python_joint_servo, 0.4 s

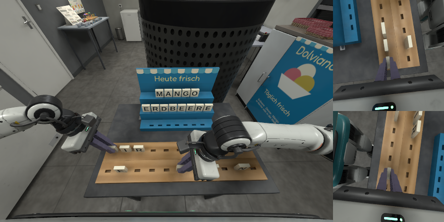R joints 62 42 -79 138 -110 82 2, 272 -57 898, -1 30 -95, 100 2 0, 11. L joints 56 73 -66 126 -91 74 -40, 346 232 898, 0 -31 -95, -100 -2 0, 11. Torso joints 386. Base. Head 0 48. Camera 149 0 1353, 67 0 -74, 0 -100 0
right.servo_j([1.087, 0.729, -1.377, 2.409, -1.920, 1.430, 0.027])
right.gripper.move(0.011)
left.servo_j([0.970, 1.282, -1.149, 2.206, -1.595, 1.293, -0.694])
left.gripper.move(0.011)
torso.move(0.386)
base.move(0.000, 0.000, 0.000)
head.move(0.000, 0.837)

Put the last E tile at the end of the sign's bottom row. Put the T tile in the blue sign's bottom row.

right.servo_j([1.172, 0.731, -1.285, 2.425, -1.769, 1.487, 0.041])
right.gripper.move(0.000)
left.servo_j([1.050, 1.268, -1.087, 2.226, -1.509, 1.395, -0.649])
left.gripper.move(0.000)
head.move(-0.001, 0.837)
